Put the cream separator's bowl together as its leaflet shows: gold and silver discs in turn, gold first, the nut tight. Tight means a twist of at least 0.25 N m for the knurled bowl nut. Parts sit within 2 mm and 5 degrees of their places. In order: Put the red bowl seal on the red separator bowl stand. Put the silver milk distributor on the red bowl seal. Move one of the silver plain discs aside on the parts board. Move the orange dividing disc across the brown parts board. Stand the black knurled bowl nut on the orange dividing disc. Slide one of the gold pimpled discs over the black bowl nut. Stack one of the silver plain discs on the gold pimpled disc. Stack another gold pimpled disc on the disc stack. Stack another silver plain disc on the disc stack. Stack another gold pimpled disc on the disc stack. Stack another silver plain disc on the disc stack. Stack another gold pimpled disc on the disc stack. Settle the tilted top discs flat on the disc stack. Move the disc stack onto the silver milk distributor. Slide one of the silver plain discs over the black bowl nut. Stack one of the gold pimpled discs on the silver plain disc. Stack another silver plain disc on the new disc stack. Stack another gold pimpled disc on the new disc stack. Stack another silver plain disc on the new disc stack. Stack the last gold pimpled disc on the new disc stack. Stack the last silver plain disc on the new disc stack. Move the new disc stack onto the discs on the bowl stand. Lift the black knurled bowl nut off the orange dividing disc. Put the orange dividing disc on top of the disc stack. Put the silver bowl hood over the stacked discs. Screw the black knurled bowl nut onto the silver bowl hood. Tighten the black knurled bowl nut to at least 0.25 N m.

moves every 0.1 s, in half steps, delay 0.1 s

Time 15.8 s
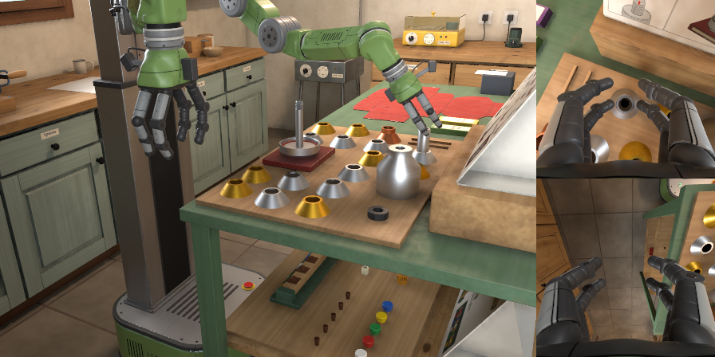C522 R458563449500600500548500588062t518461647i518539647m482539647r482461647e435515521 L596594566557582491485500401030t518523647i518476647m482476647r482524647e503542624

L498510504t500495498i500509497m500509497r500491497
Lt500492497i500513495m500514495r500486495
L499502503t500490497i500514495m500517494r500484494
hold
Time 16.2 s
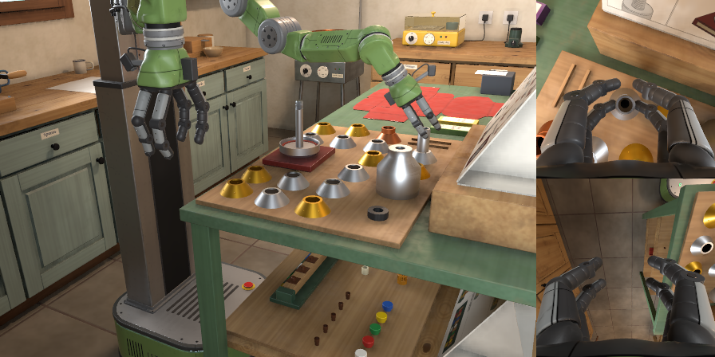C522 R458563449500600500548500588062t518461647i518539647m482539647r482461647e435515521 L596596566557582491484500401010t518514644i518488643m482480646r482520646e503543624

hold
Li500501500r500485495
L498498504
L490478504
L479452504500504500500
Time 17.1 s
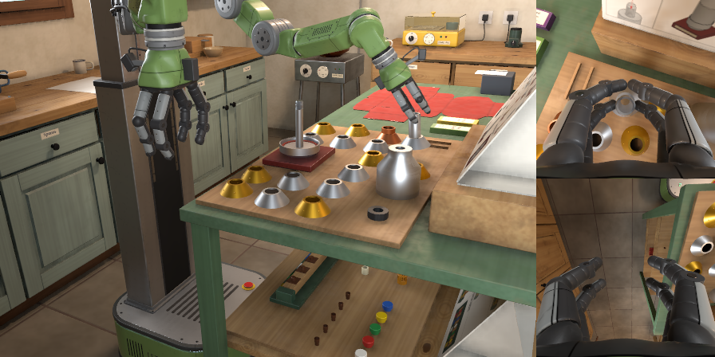C522 R458563449500600500548500588062t518461647i518539647m482539647r482461647e434515521 L587583567556582488478500402000t518510643i518494642m482480646r482520646e497544628

L394410507501524502500
L391418507502524503500
L384430506502522503500
L378438508501522502500
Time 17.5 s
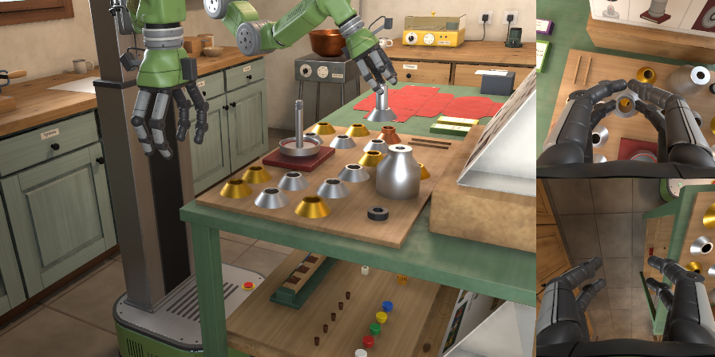C522 R458563449500600500548500588062t518461647i518539647m482539647r482461647e435515521 L566566568552582479462500407000t518510643i518494642m482480646r482520646e486545635

L372452509500524500500
L367462510500524500500
L366476508500522500500
L370486508498520501500
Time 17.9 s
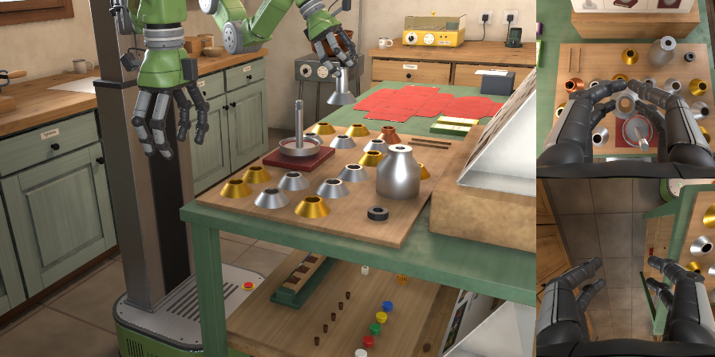C522 R458563449500600500548500588062t518461647i518539647m482539647r482461647e435515521 L540556569549582471448500415000t518510643i518494642m482480646r482520646e475545644

L397494508498518501500
L428498505500512500500
L463498504500506500500
hold
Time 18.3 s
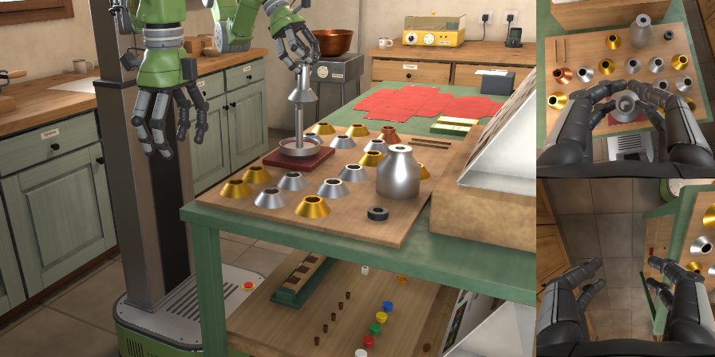C522 R458563449500600500548500588062t518461647i518539647m482539647r482461647e435515521 L518554571546582464438500421000t518510643i518494642m482480646r482520646e468546653

hold
hold
hold
hold
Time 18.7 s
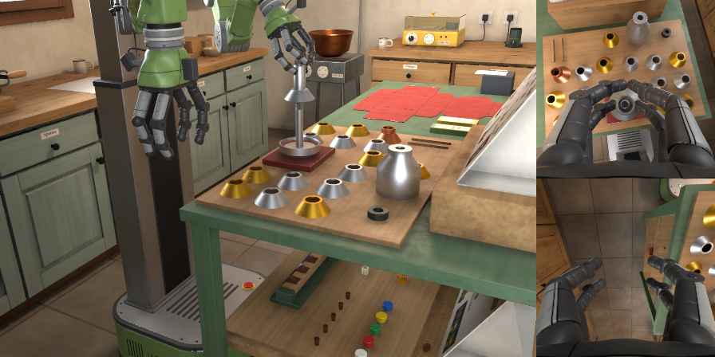C522 R458563449500600500548500588062t518461647i518539647m482539647r482461647e435515521 L517554571545582464438500422000t518510643i518494642m482480646r482520646e468546654

L498498504
hold
hold
hold
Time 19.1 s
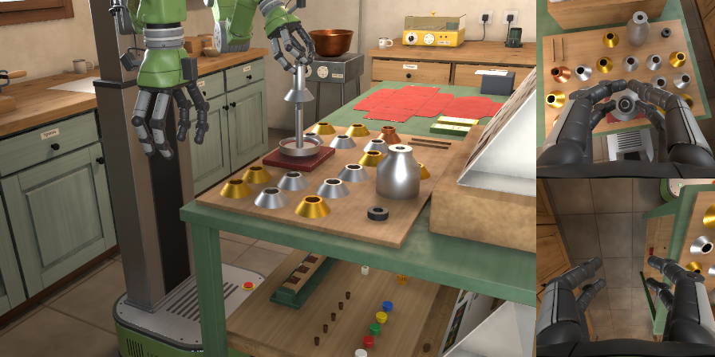C522 R458563449500600500548500588062t518461647i518539647m482539647r482461647e435515521 L517554571545582464438500422000t518510643i518494642m482480646r482520646e468546654

hold
hold
hold
hold
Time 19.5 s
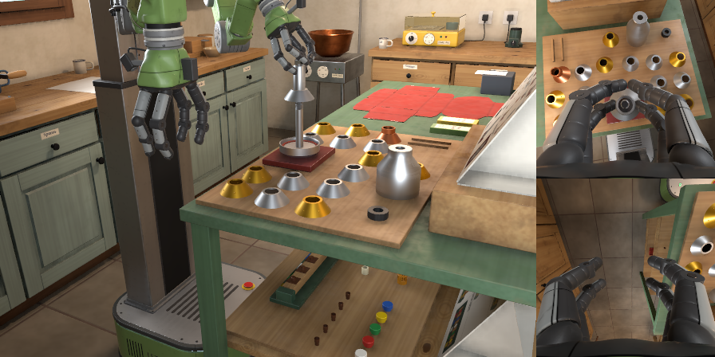C522 R458563449500600500548500588062t518461647i518539647m482539647r482461647e435515521 L517554571545582464438500422000t518510643i518494642m482480646r482520646e468546654

hold
hold
hold
hold
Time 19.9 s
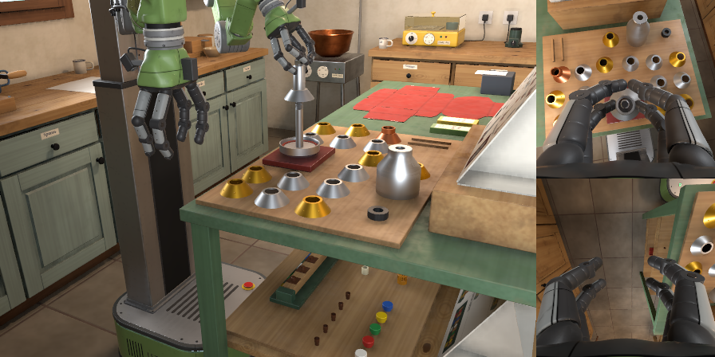C522 R458563449500600500548500588062t518461647i518539647m482539647r482461647e435515521 L517554571545582464438500422000t518510643i518494642m482480646r482520646e468546654

hold
hold
hold
L499520503
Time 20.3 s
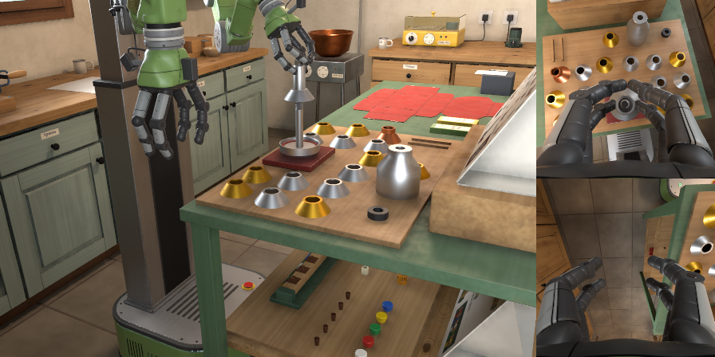C522 R458563449500600500548500588062t518461647i518539647m482539647r482461647e435515521 L517554571545582464438500422000t518510643i518494642m482480646r482520646e468546654

L499540503
L498546504
L498544504
L498560504
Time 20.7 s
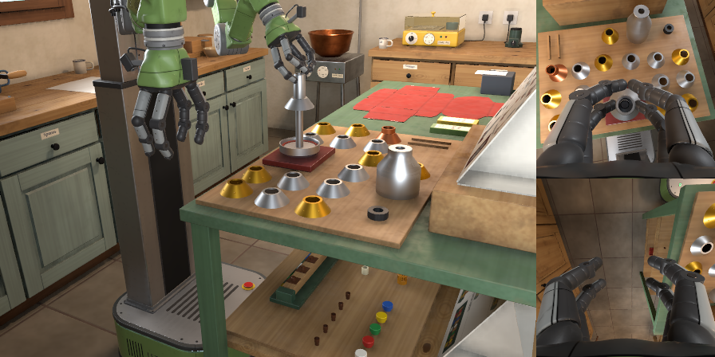C522 R458563449500600500548500588062t518461647i518539647m482539647r482461647e435515521 L517561571545582464438500422000t518510643i518494642m482480646r482520646e467548656

L499578503
L499588503
L498584504
L498566504
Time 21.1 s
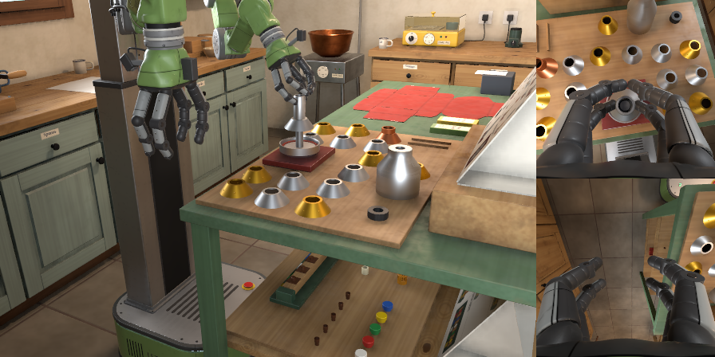C522 R458563449500600500548500588062t518461647i518539647m482539647r482461647e435515521 L517576571545582464438500422000t518510643i518494642m482480646r482520646e465552661

L499544503
L499520503
hold
hold
